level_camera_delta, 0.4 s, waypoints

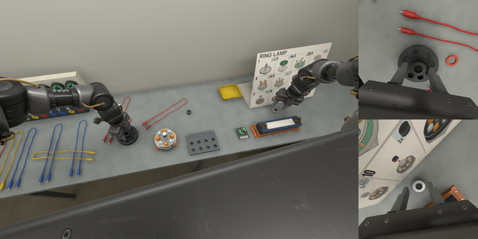R 562 702 492, 3 100 8, 95 0 -33, 48. L -274 705 328, 0 100 0, 20 0 98, 52. Base. Head -15 60. Camera 1543, 0 87 50, 100 0 0

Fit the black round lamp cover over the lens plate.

R500500500 L500500500500500500480 B500500500
